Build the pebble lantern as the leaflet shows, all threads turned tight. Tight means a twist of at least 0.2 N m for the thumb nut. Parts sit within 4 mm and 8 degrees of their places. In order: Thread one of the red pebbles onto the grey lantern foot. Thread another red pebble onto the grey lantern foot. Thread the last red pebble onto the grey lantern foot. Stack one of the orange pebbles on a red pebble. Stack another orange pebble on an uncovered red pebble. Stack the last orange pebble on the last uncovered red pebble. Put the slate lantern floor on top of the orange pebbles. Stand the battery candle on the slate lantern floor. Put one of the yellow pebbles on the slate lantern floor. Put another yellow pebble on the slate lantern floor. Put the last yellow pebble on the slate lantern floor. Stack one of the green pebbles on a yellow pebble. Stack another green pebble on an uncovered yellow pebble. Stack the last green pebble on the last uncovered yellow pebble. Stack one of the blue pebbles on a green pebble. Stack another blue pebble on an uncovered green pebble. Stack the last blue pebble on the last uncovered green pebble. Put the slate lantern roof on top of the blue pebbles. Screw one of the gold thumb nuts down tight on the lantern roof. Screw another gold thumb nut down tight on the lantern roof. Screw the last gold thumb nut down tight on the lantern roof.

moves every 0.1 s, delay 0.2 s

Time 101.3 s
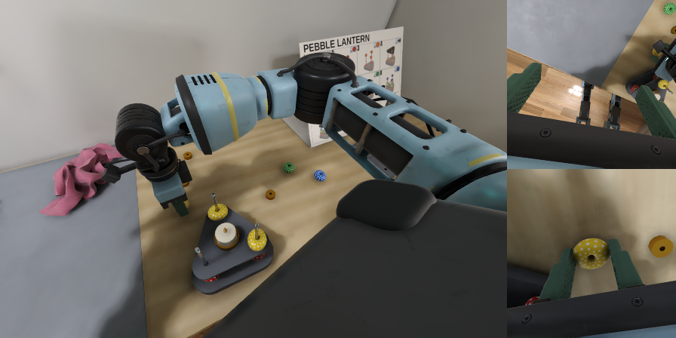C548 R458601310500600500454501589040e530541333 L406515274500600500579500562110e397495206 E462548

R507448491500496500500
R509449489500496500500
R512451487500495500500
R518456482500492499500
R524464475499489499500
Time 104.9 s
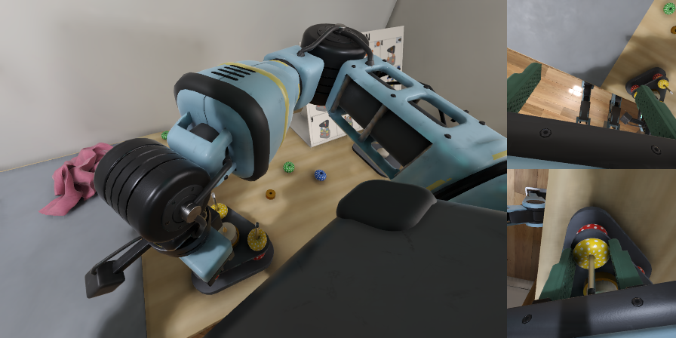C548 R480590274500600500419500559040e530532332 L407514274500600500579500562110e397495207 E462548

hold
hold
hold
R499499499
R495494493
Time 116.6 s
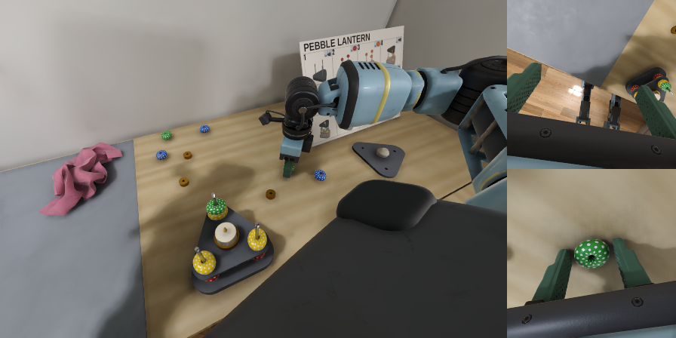C548 R527607344500600499531500595042e601541328 L406514274500600500579500562110e397495207 E462548

R500499500
R499491499500499500500
R496481495500497500500
R488476483500490500500
R481473471500483500500
R477472464500480500500
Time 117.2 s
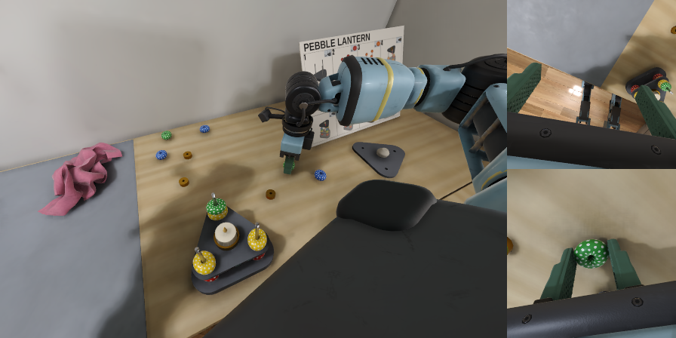C548 R525601342500600500527500596037e600539328 L406514274500600500579500561110e397495206 E462548

R475472462500479500500
R475470462499479500500e473484509
R476469463499479500500e471481509
R476468464499479500500e467481508
R476468464499480500500e465482507
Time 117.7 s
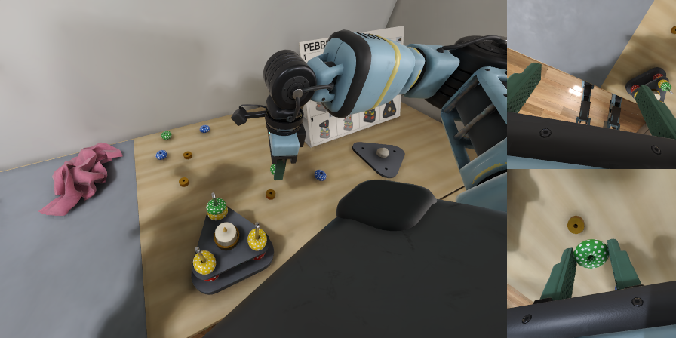C548 R512586322500600500488500599037e586532334 L406514274500600500579500561110e397495206 E462548

R476468463499480500500e463480505
R476470462500479500500e460477502
R474475460500477500500e456479500
R473483459499476500500e452483497
R473492458499476500500
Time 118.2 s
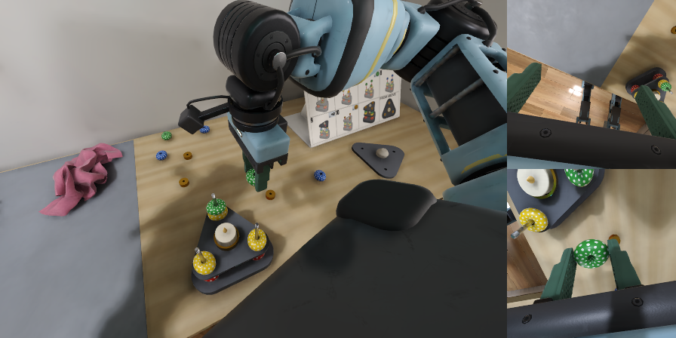C548 R499569301500600500450500587037e564521336 L406514274500600500579500562110e397495207 E462548

R475501461499479501500
R481507471499484501500
R488508482500489500500
R494505491500495500500
hold
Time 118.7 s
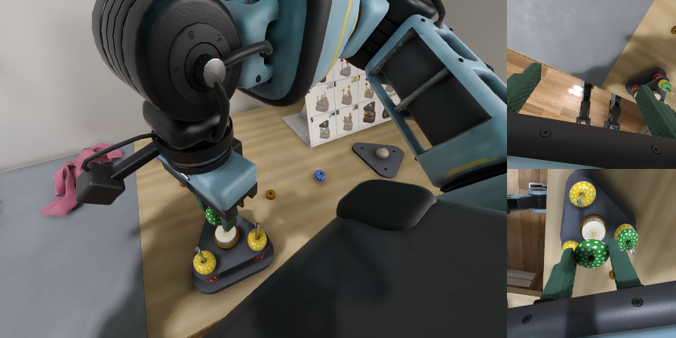C548 R487567282500600500421501561037e542518333 L406514274500600500579500562110e397495207 E462548

hold
hold
R495500494
R489500487
R488501486500499500500
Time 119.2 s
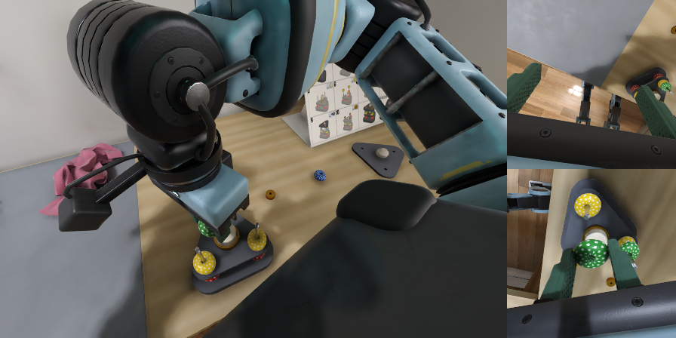C548 R485568280500600500420501559037e540518332 L406514274500600500579500561110e397495206 E462548

R491503489e487497495
R495504493e493497497
R497505496
R498507499
R499509500
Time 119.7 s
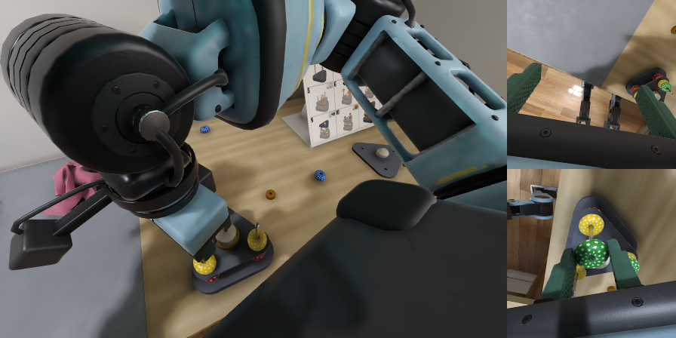C548 R481569274500600500419501559037e533517330 L406514274500600500579500562110e397495207 E462548

R500509500
R501510500
R501515500
R500519500
R500521500
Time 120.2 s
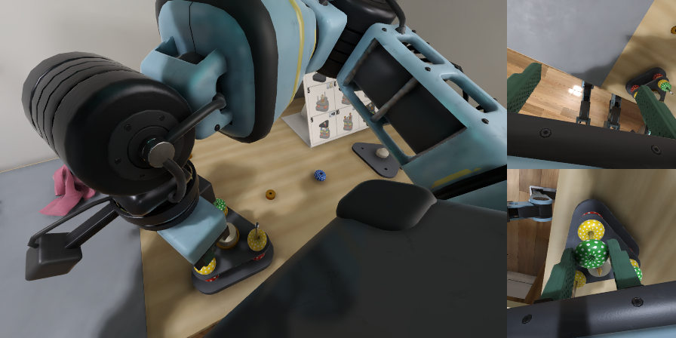C548 R480575274500600500419501559037e532521331 L406514274500600500579500562110e397495207 E462548

R500520500
R500515500
R500509500
hold
hold
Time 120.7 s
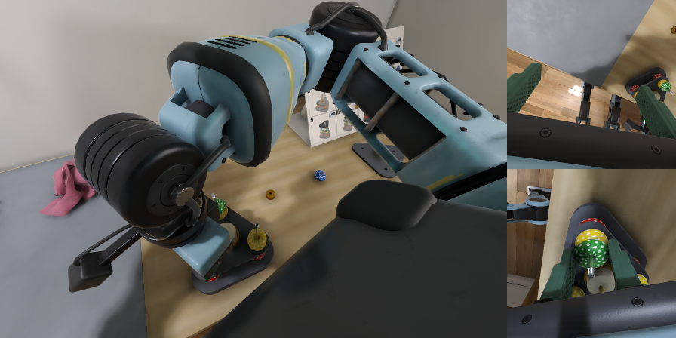C548 R480585274500600499419501559037e531526332 L406514274500600500579500561110e397495206 E462548

R500500500
hold
R500500500500500500513
hold
hold
hold
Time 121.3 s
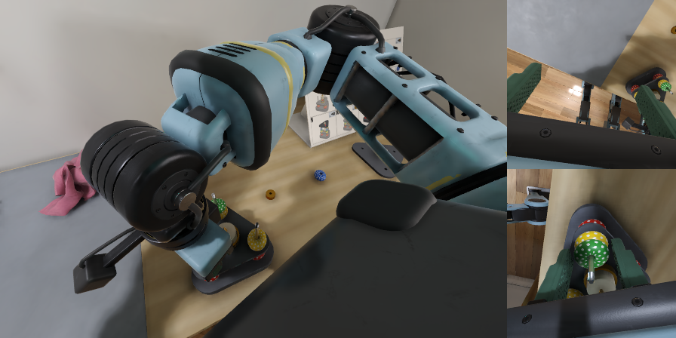C548 R480585274500600499419501559050e531526332 L406514274500600500579500562110e397495207 E462548

R500498500
R500489500
R500478500
R499468502500501500500e506481498
R496462508499504501500e511478498
R488468523497511503500
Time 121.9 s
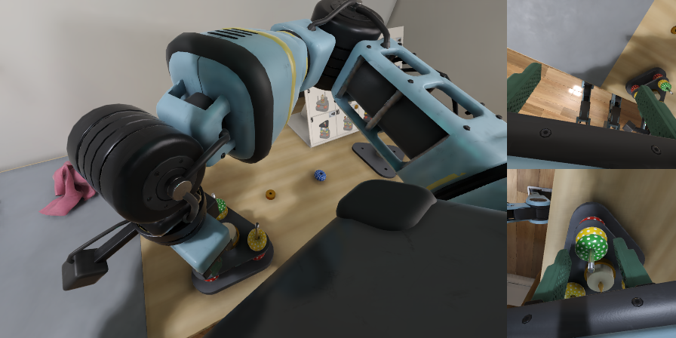C548 R480579274500600499419501559050e532521331 L406514274500600500579500562110e397495207 E462548

R479479539495519504500
R473491552494524506500
R470501558494527508500e519513508
R469510559495528509500e516514507
R469516558496528509500e512515506
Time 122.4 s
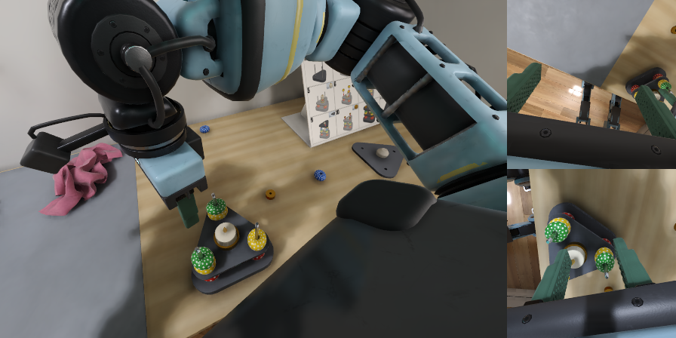C548 R470566293491599493441501581050e543522334 L406514274500600500579500561110e397495206 E462548

R470520558498528509500
R471523557499527510500
R470525556500527510500
R470524556501527510500
R470523556502527511500
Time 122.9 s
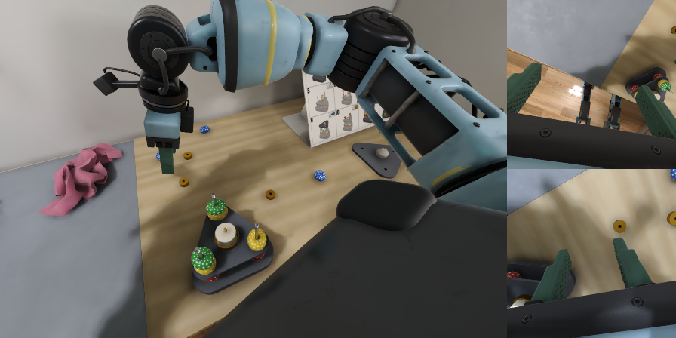C548 R454576325471596496490501600050e545531336 L406515274500600500579500561110e397495206 E462548

R470522556503527511500e485512498
R469521557504527510500e479509495
R469520556505527509500
R471517552505525509500
R475514545505522508500
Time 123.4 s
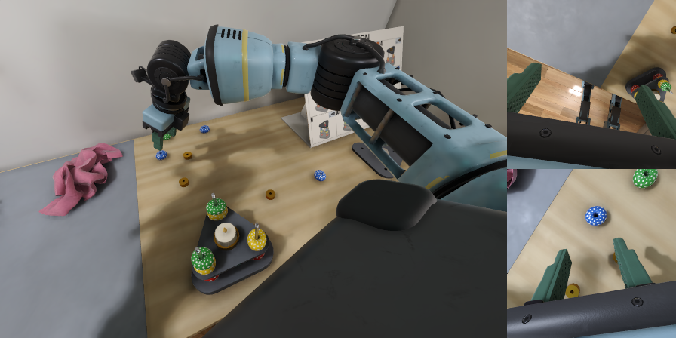C548 R438588357458589519541500591050e535538335 L406515274500600500579500561110e397495206 E462548

R481508533505516506500
R487506522504511503500
R493502510
R496501502501501501500
hold
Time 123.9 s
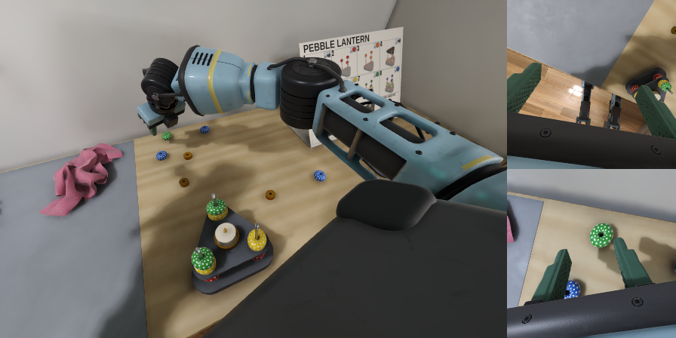C548 R428593376458583537567500574050e524543330 L406515274500600500579500562110e397495206 E462548

hold
hold
hold
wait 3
R498508505500503500500
R497516510500505500500
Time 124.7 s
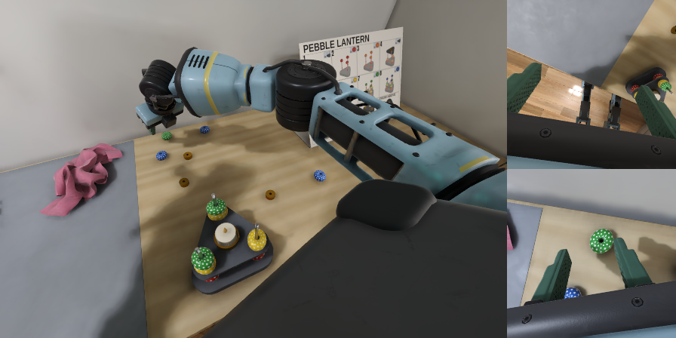C548 R427594377458582538567500574050e523543330 L406515274500600500579500562110e397495206 E462548

R497523511500505500500
R497524512501505500500
R499521508501504500500
R499514502
R500507500
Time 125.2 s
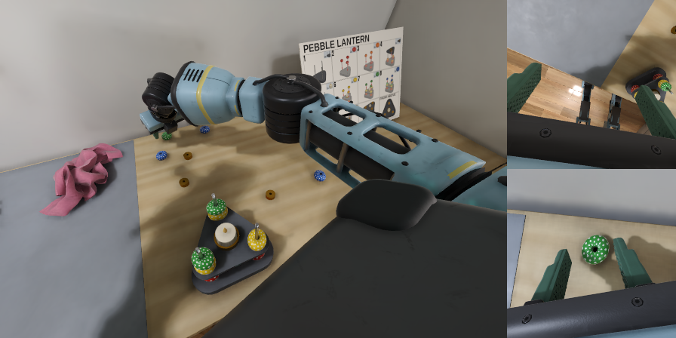C548 R426603381461582542573500568050e516548326 L406515274500600500579500562110e397495206 E462548

hold
hold
hold
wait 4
R500500500499500500460
R500500500499500500460
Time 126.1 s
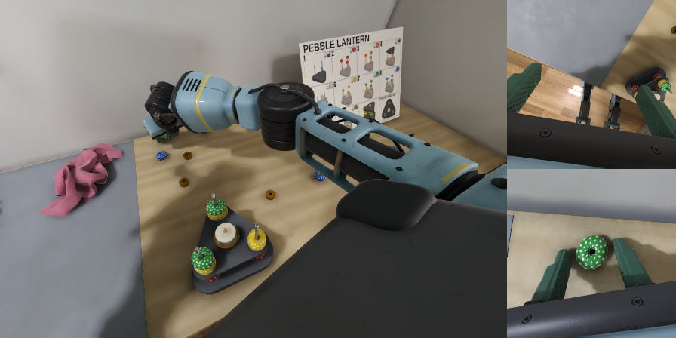C548 R426607382462582543574500567050e515550325 L406515274500600500579500562110e397495206 E462548

R500500500500500500460
hold
hold
R500500500500500500460
R500500500500500500490
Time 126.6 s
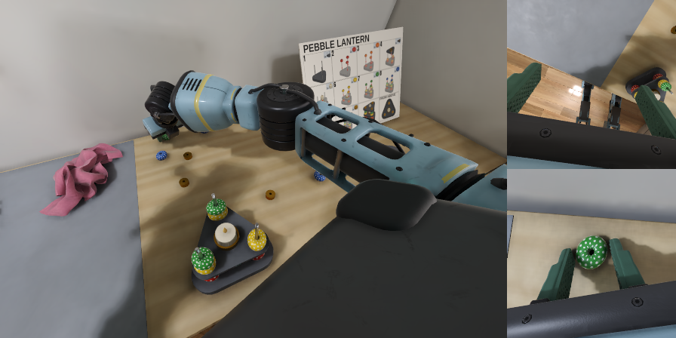C548 R426607382462582542574500567035e515550325 L406515274500600500579500562110e397495206 E462548

R500500500500500500490
R502495499500499500490
R504485499500497500500
R513480497500491500500
R527482492499482500500
R539485488499474500500
